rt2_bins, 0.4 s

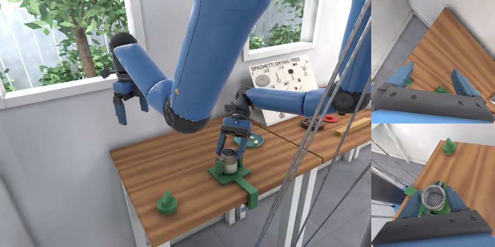R 338 -37 82, -25 70 -67, 94 33 0, 64. L 573 171 231, 10 -2 -99, 28 -96 5, 94. Camera -106 493 532, 71 -56 -43, -65 -76 -7

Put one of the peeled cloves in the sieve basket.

0 129 126 137 128 128 128 83 128 128 128 128 128 128 0
